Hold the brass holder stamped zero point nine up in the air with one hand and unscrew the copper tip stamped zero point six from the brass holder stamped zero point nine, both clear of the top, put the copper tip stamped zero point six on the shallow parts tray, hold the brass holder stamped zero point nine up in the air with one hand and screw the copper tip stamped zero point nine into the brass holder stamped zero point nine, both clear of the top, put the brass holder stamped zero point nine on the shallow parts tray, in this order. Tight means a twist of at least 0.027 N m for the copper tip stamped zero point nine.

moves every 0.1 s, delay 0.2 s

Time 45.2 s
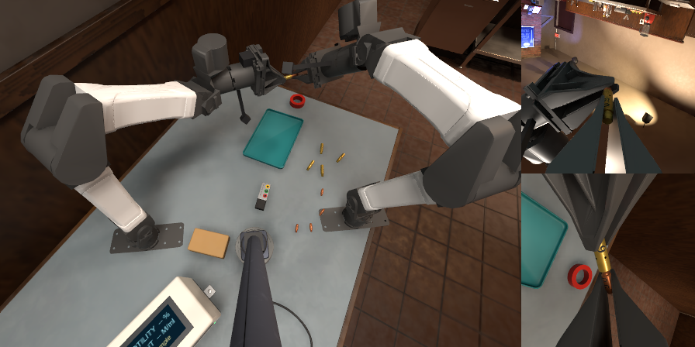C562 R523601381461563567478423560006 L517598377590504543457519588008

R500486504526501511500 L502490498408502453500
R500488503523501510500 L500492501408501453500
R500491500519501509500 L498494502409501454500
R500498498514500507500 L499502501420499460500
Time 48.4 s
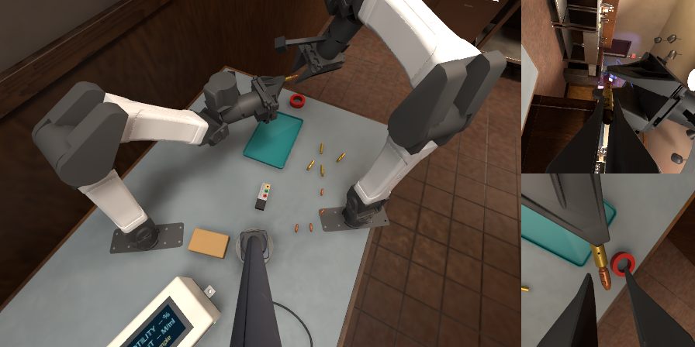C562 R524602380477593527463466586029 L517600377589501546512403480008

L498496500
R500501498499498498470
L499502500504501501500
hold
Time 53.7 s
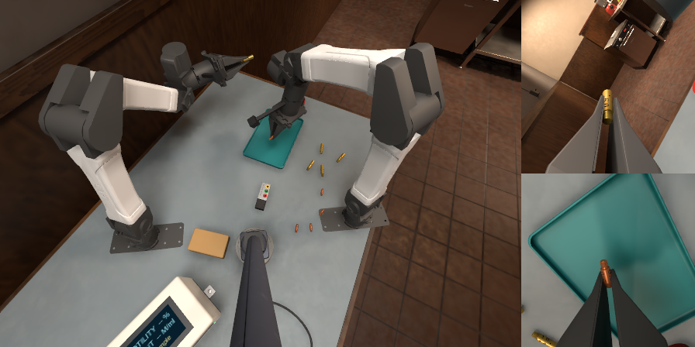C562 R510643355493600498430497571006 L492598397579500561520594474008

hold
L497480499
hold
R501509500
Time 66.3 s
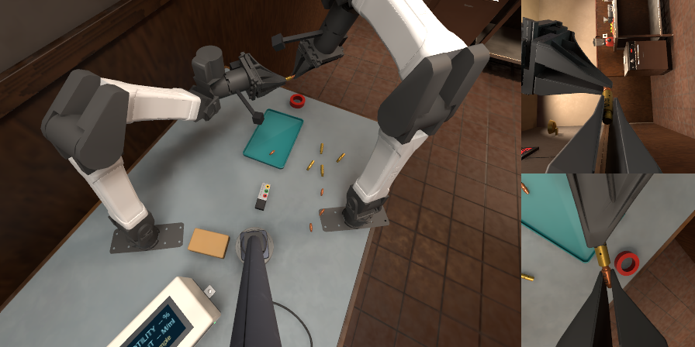C562 R523600379480595523456470585006 L518599376588502548477590538008

R498494498 L493488507588497551500
R501494499502499503500 L492491506588498552500
R502494499 L493484506590496550500
R501494498502499503500 L494479506591496549500
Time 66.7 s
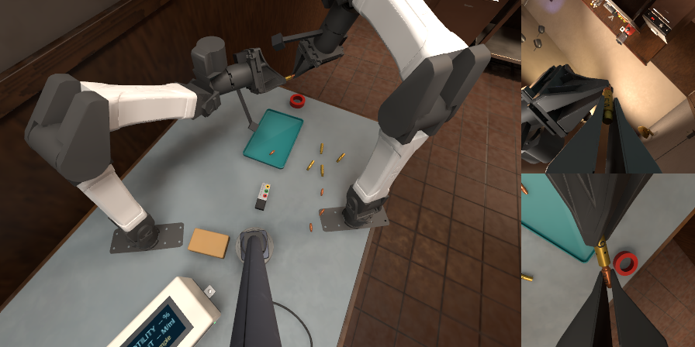C562 R523600379480595524457470585006 L518599376587504549451528583008

R499495498 L496484505591497549500
L498490505590498550500
L499490503590498549500
L500488500590498549500
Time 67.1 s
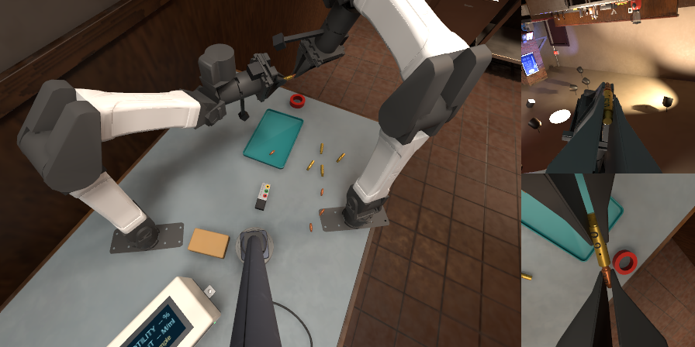C562 R524600379480595524457470585006 L518599377585503552458446573008

R498494497503499503500 L502488497590499549500
L504490496587499548500
L502497497575501542500
L501504499560502534500
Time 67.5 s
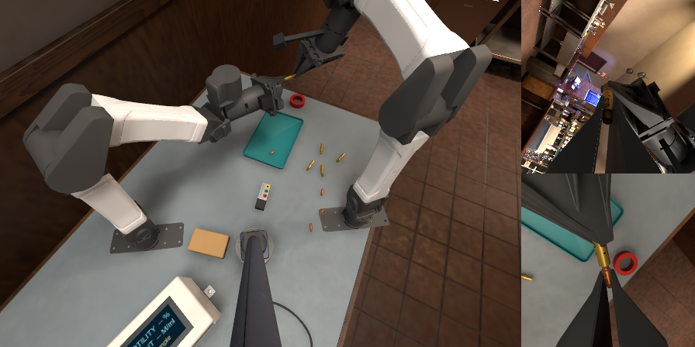C562 R524600379480595524457469585006 L518598376585501553493401514008

R499494497 L500506499542502524500
L500506499527502516500
hold
hold
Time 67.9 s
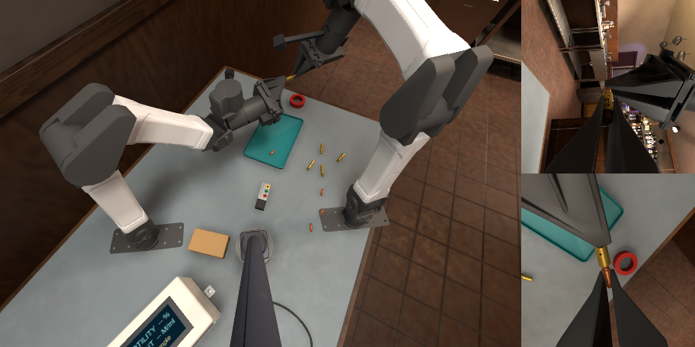C562 R524601379480595524457469585006 L517598377585499553519407469008

R499492498503499502524
hold
hold
R499494498502499502500
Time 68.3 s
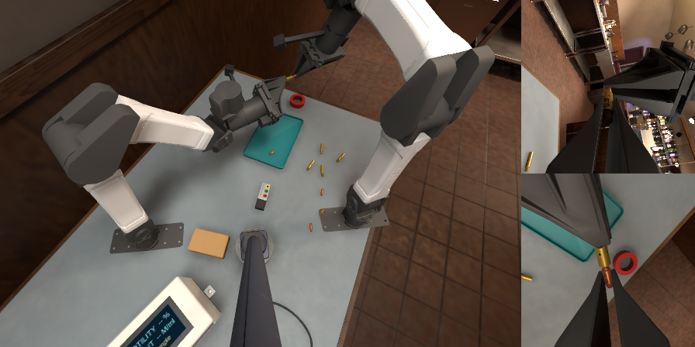C562 R524600379480595525457469585030 L518598376585499553522410463008

R498494499503499502514 L499507500498501499500
R497492503506499504500 L500503501481499489500
R496490508510500506500 L502499501460498476500
R495489510515500509500 L503499498440498465500
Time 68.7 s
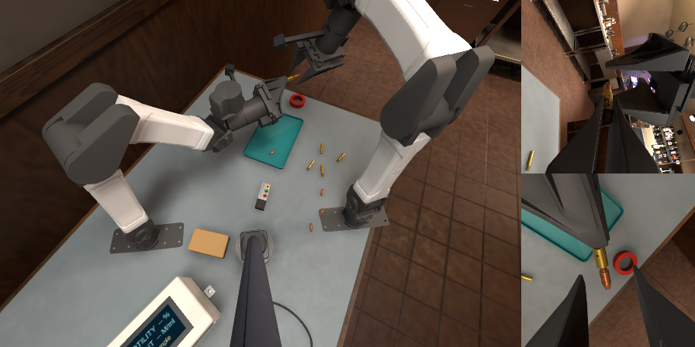C562 R524600379479595525457469584044 L518598376585499552521409464008

R494488511518500511500 L504496496426498457500
R494486511522499512500 L504485493420499451500
R495484513524500513500 L503479491416499447500
R494483514527500515500 L502479490414500447500
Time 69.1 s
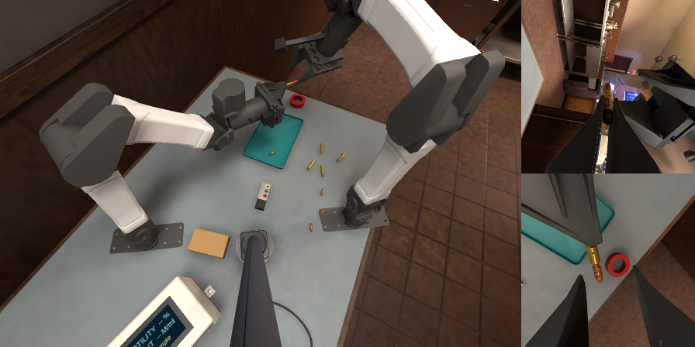C562 R524601380475591533459459581044 L519602376585504553495401516008

R493482514528500516500 L503485489412502447500
R493482514530500517500 L503496492409501449500
R493481513531500518500 L505503494408501450500
R493480512531500518500 L507496494409503449500
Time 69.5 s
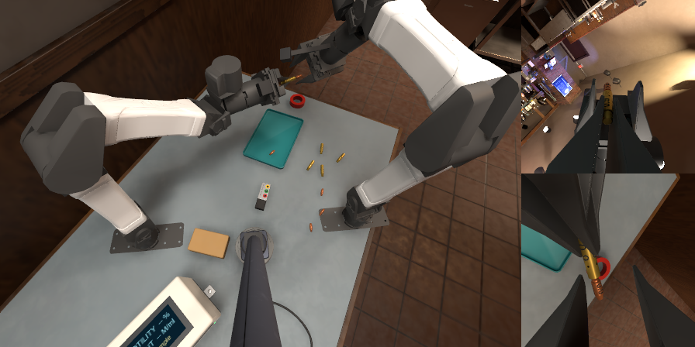C562 R523600380466580550463440571044 L519598376586502551458446573008

R494479511531500518500 L508487496411504446500
R495479510531500517500 L508485498412504446500
R495479509530500517500 L506487498412504446500
R496481507528500516500 L504491497411504447500
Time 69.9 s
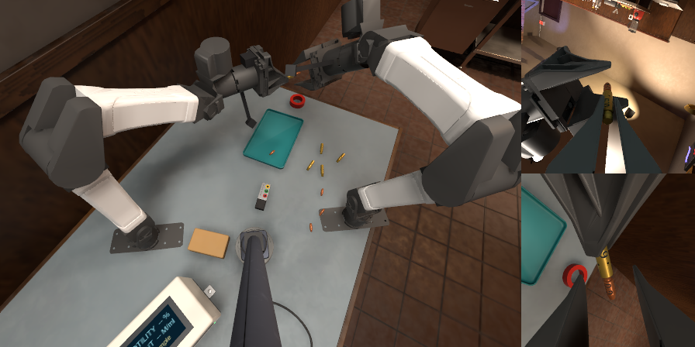C562 R523600381458562566472422556044 L519597376587502549452529583008

R497482505526499515486 L502495497411503447500
R497484504523499514500 L499495499411502446500
R498486502520499512500 L497499500412502448500
R499490501 L499508500422501455500
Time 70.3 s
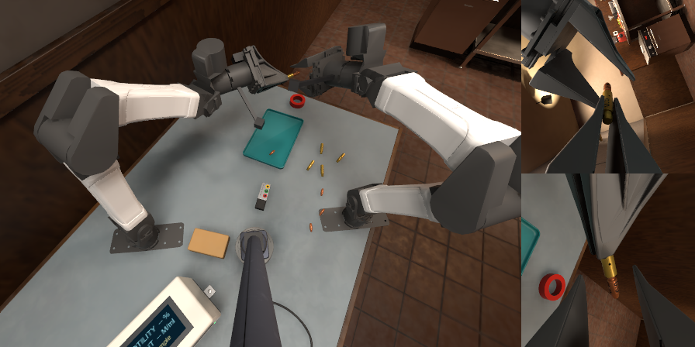C562 R522600381453544576480410539030 L519597376588500548481592535008

R500495499 L502512500436500464500
R501495499508500506500 L502510501455499475500
hold
hold
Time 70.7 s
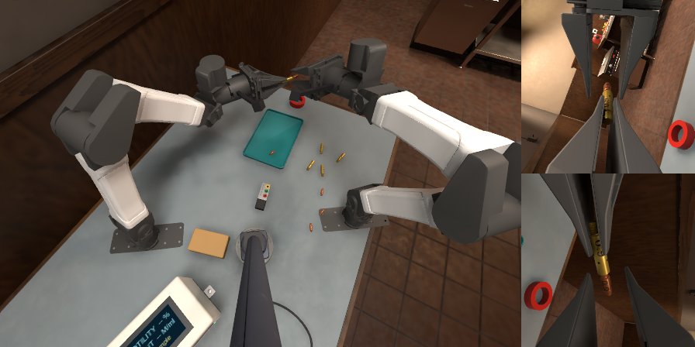C562 R522601381450534580485406530030 L519601376588501548513595473008

hold
R501493499503500503470
L502505499497500498500
hold
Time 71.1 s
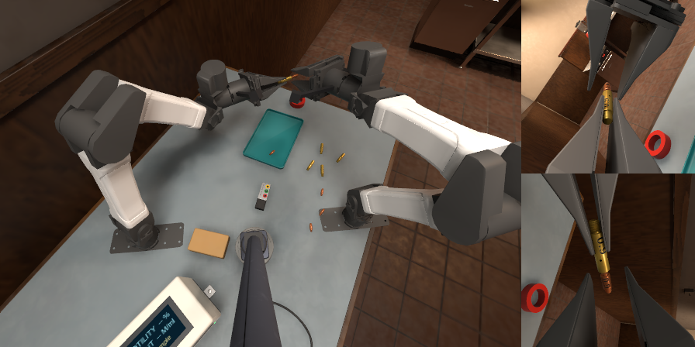C562 R522600381450531581486405528021 L519599376587500549521590463008

hold
R501497498501499502500 L502507498501500501500
R500503497496499498500 L501501498519501511500
R499510496491499493500 L499495498540502523500
R500513495486499490500 L498494500560502535500
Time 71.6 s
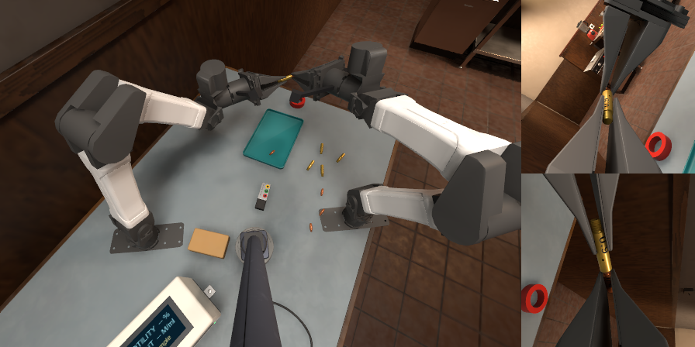C562 R522600381450531581487405528007 L519599376587499549521591464008

R500511494483499488500 L497491501574502543500
R501508494482499487500 L497485502583501548500
R501509492480498486500 L497484503587500550500
R503513490477498485500 L496485505590499552500
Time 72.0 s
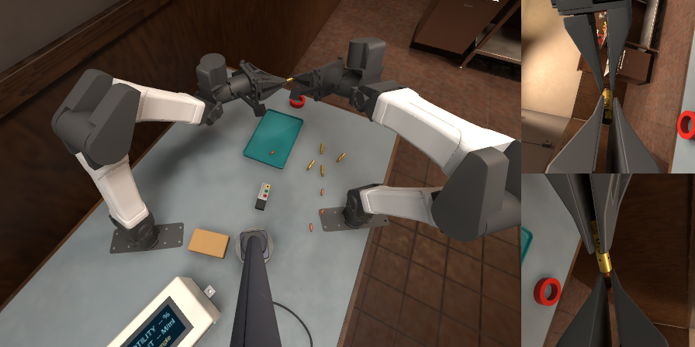C562 R522601381452543577481410539007 L519600377588502548492599512008

R505516488473499483500 L495486507590498553500
R506517486471499482500 L494491505590499554500
R505516485470499482500 L492494504589499554500
R505514484470498482500 L492486504591498553500
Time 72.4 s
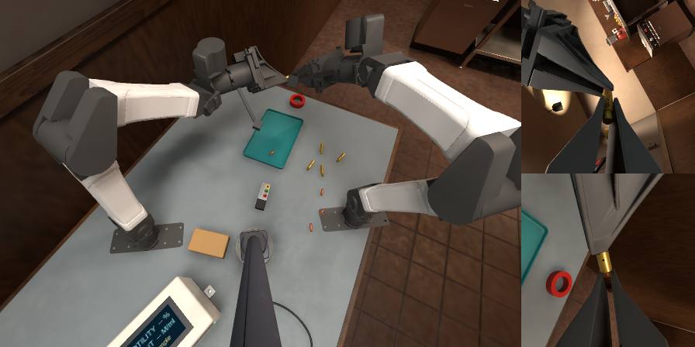C562 R522601381457560567472420553007 L519600377586504550456554572008

R505513484471498482500 L493479503593497551500
R505513483471498482500 L494476501594497551500
R505511484472498482500 L496474499595498550500
R505509486474498484500 L500479499594499551500
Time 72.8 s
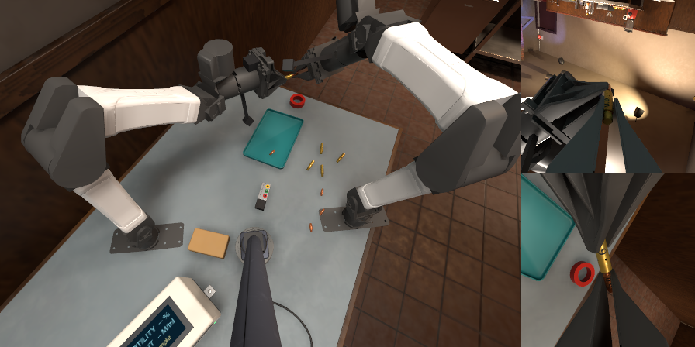C562 R522601380465578552463438569007 L518599377585504553450471582008

R504507487476498485500 L503486498593500552500
R504506489479498487500 L505489496593501552500
R504506492482498488500 L507491494590502551500
R502505497486498490500 L507499495578503545500
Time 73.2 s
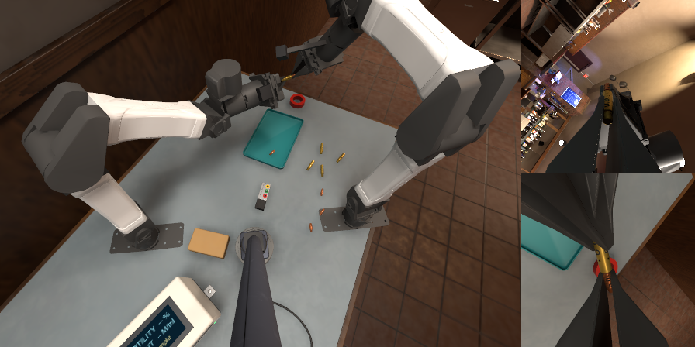C562 R522601380474590535456457579007 L517599377584502555480408534008

R499503501490497493523 L505506495562504537500
R498501502 L504506495543504526500
hold
hold
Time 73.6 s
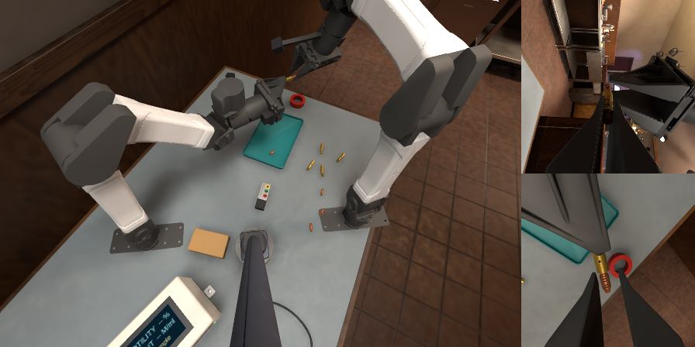C562 R522601381480594526454467583030 L518600377584501554517404476008

R499500499500498498514 L502500496507503503500
R497495503506499502500 L502495494486503490500
R496489506511499506500 L502490492464503477500
R495487509516499509500 L503491491443503466500
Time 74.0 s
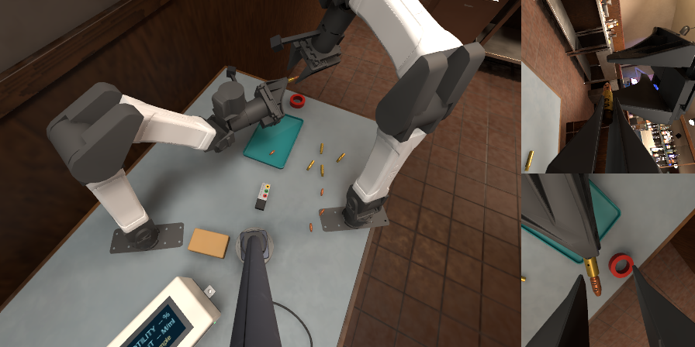C562 R522601381480595524453469583044 L519599377585500553522409466008

R495485509520499512500 L502489490428502458500
R494482509524498514500 L502482489420501452500
R494481511526498515500 L502479490416500449500
R494482514527500517500 L502482489413501448500
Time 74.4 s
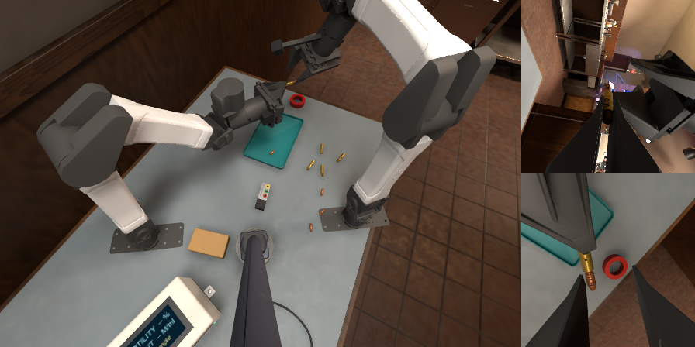C562 R522601381475591533456459579044 L518601376586503551495401515008

R494482516527501518500 L502487488411502449500
R494482515528501519500 L502497492408501450500
R495481513529501519500 L504503494407501451500
R495479511530501520500 L506496494409503449500
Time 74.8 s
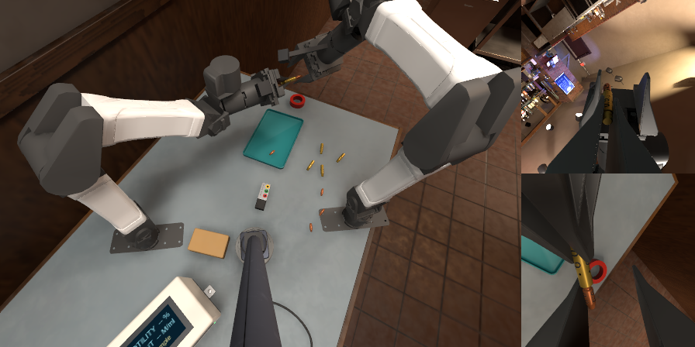C562 R522601382465580550462440570044 L519598375587502550459445573008

R496478509531500520500 L508488495411504447500
R496477508530500519500 L508487497412505447500
R497478507529500519500 L507486498412505447500
R498480505527500517500 L504489498411504447500
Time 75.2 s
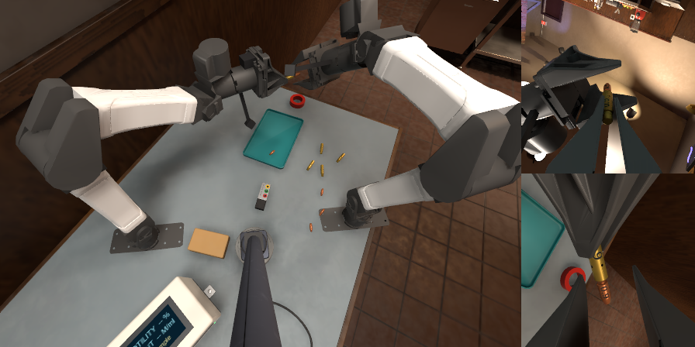C562 R522601382456562565472422555044 L518598375587502549453529583008

R499482503525500516486 L501491499411503447500
R499484501522500515500 L499492501411503447500
R499486501520500513500 L498496502413502449500
R500490500 L499507500422502456500
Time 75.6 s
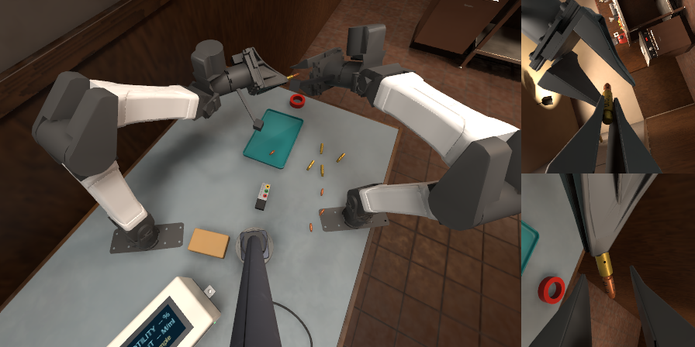C562 R522601382451543576482410540030 L519597375588500548481592535008

R501494499511500508500 L502514499435501465500
R501494498 L502512499454500475500
hold
hold
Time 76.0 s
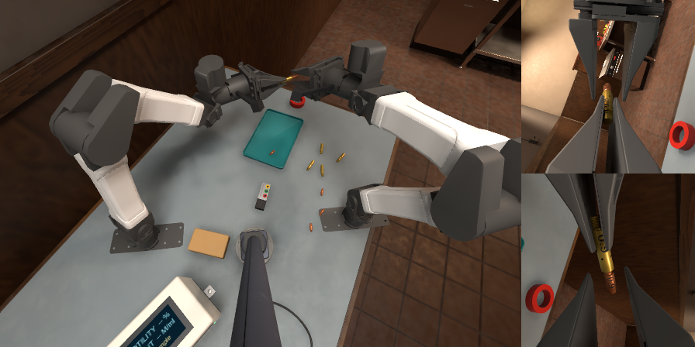C562 R523602382449533579487406531030 L519600375588501547513595473008

hold
R501495498502499503470
hold
R501497498
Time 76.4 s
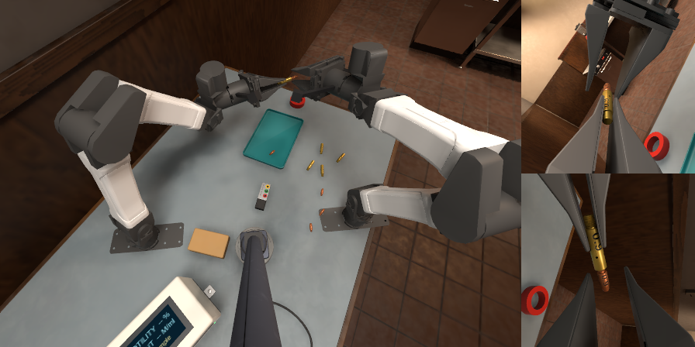C562 R523600382449530580488405528028 L519599375588499547521590463008

hold
R500498498 L502506499501500502500
R500504499496500498500 L501501499519501511500
R500511498491500494500 L500495499540501523500
R500514496486500491500 L498495500560501535500
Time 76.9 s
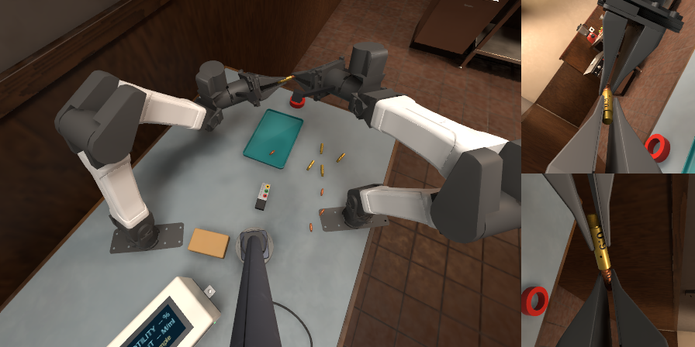C562 R523600382448530580488405529006 L519599375588498548521591464008

R501512496483499489500 L497493502574501543500
R501508495481498488500 L496487503584500547500
R502508493479498487500 L496485504589499549500
R503512491476498485500 L496485506590498551500
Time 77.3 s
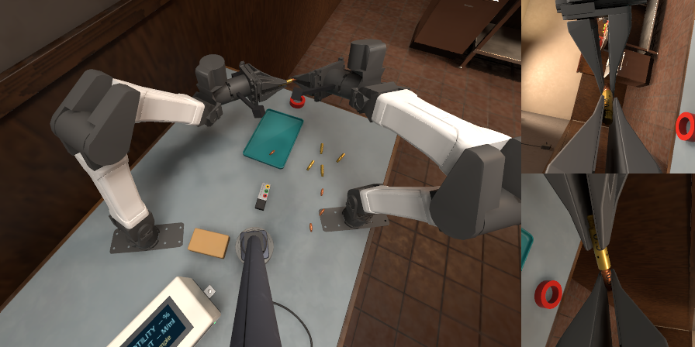C562 R523602381450542576483410539006 L519600376588502547492599512008

R505516490473499484500 L495486508591498552500
R506517488471499483500 L494491506591498553500
R506516487470499482500 L493493505590499554500
R506514485470499482500 L493486505592498552500
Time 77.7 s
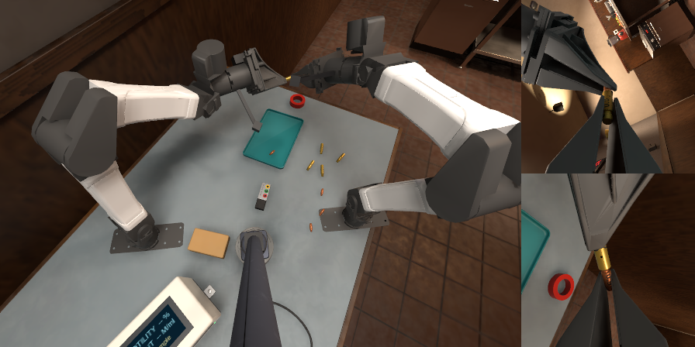C562 R523602381454559566474420554006 L518600376587503549457554572008

R506513485470498482500 L494478504594497550500
R505513484471498483500 L495474501595497550500
R505511485472498483500 L496472499595498549500
R504509486474498485500 L499478498595499550500
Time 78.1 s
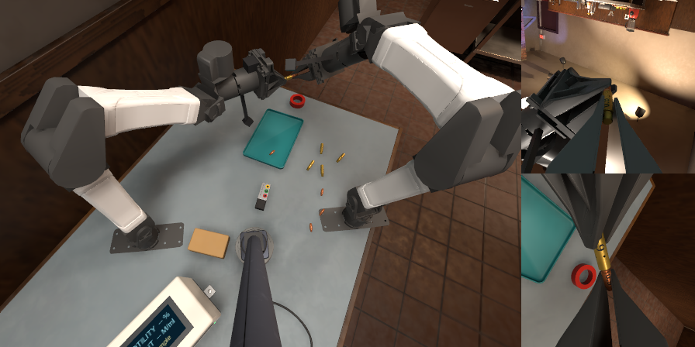C562 R523602381463578550464438569006 L518600377585504552451471582008

R503506488476498486500 L502484497594500551500
R503505490479498487500 L504486494594501551500
R503504493482498489500 L506489492591501550500
R502504497486498491500 L506498494578503544500
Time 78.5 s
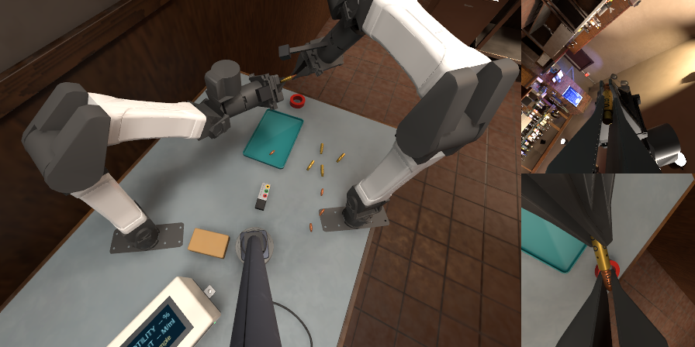C562 R523602380471590533457457580006 L517599377584502554481408533008

R500503501491498493523 L504505495562504536500
L503506496543504525500
R499500502 L502505496
hold
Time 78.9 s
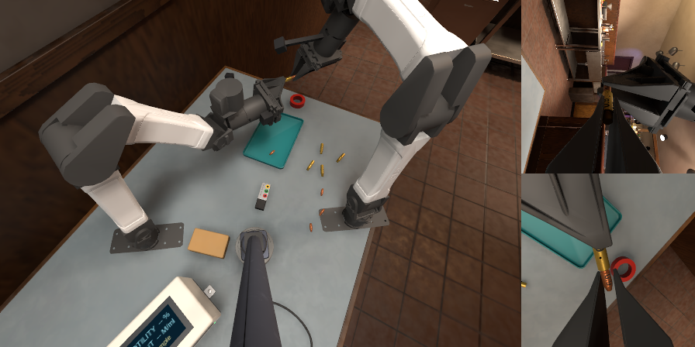C562 R523603381476594523455468584029 L518600377585501553516404476008

R499500500500498498514 L500500498507502503500
R497495504505498502500 L501494499486501490500
R496490508511499506500 L501489499464500477500
R495488511516499509500 L502489497443500466500
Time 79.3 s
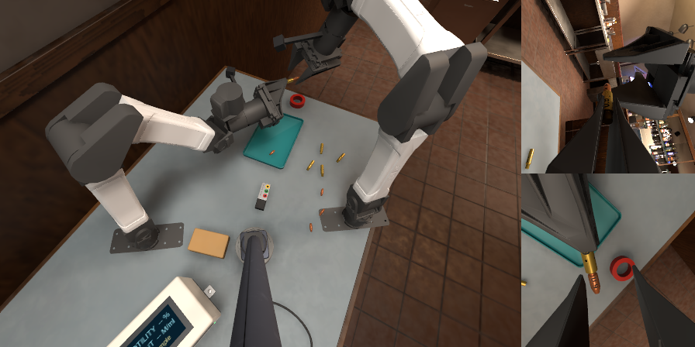C562 R523602381477595523455469584043 L518600376585500552521409465008

R494486511520499511500 L502486495428499457500
R493482510523500514500 L503478492421499452500
R493479512525501516500 L503477490416500449500
R494480513527502517500 L503481488413502448500
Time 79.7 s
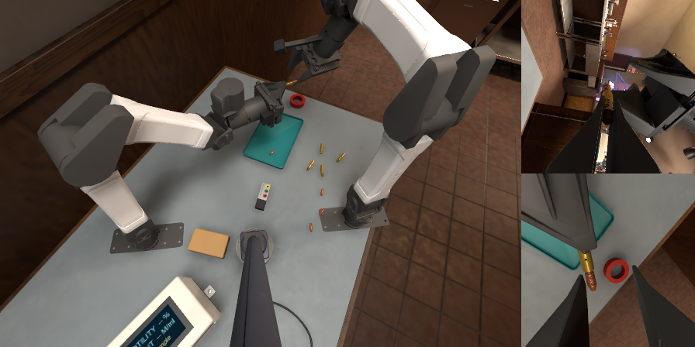C562 R522603382472591532457459580043 L518600376586503552495401514008

R494481514527502517500 L504488488410503449500
R494481513529502518500 L503498490408502450500
R495480513530501519500 L504503493406502451500
R496480511530501519500 L506496494408503450500
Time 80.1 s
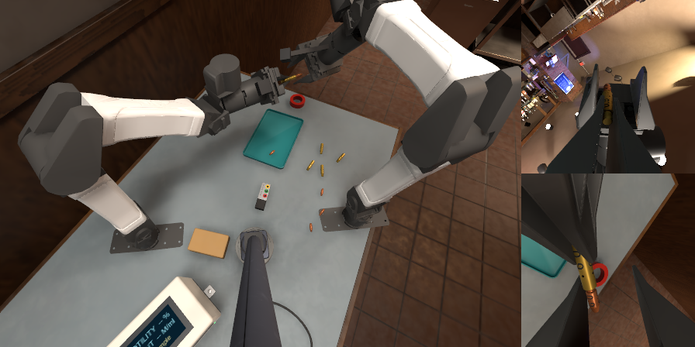C562 R522601382463579549463440571043 L519597375587502550459445573008

R497478510531501519500 L507488496411504448500
R497478508530501518500 L508486498412505447500
R497478507529500518500 L507488497411505447500
R498480505527500517500 L504492497410505448500
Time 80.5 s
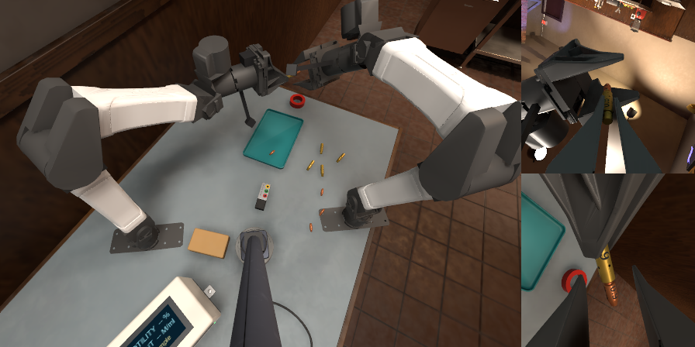C562 R522601382455562565473422556043 L518596376587501549453528584008

R499481504525500516486 L501495497410504448500
R499484503523500514500 L499495499410503448500
R499486501520500512500 L497497500412502449500
R499491499516500510500 L499506500422501456500
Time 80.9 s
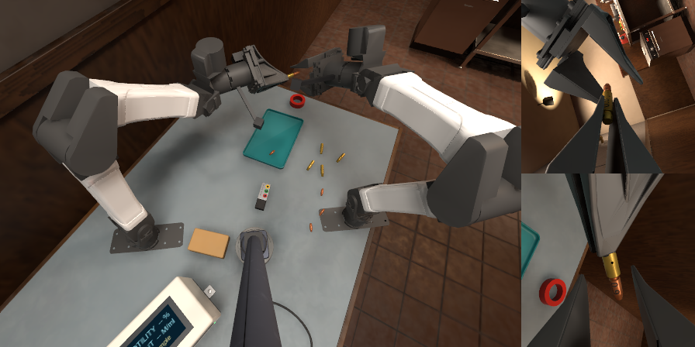C562 R522601382450543575483410540030 L519596376588500547482592535008

R500495498511500508500 L502510500436500465500
R500495497 L502508501455500475500
L502504501472499484500
hold
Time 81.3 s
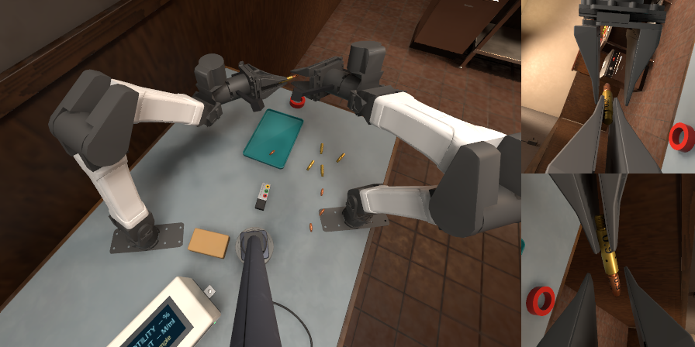C562 R522602382448533579488406531029 L519599375588501547513595473008

hold
R501489499502500502500
R502488499501500501500
R502486498
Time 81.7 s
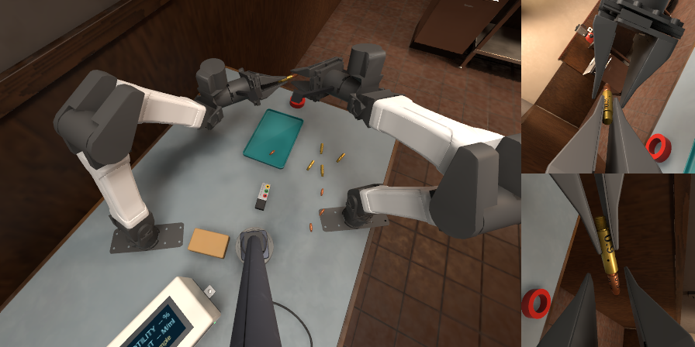C562 R522601382447530579489405529029 L519598375588499547521590463008

R502485498
R502484499
hold
hold
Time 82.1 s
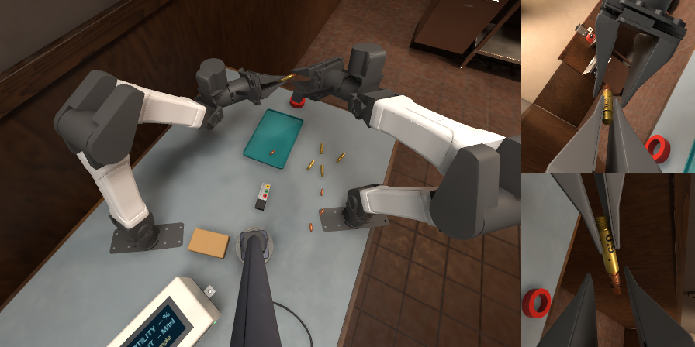C562 R522601382447531579489405529029 L519598375588499547521590462008

hold
R502490499501500501470
hold
hold
hold
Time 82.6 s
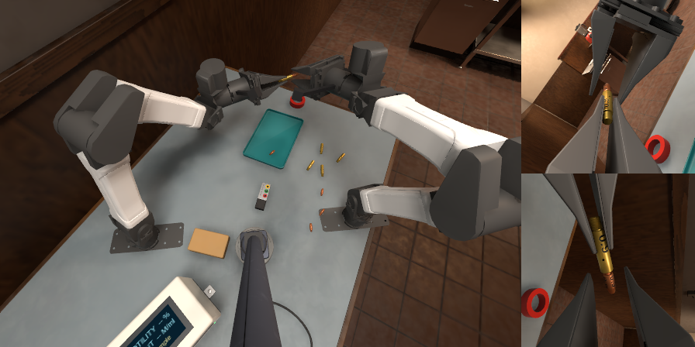C562 R522600382448531579489405529018 L519598375588499547521590462008

R501492499501500500500 L501505499503500501500
R500500498496500497500 L500499498520501510500
R499509496491500494500 L499493497542501521500
R500512495486499492500 L498492498561501533500
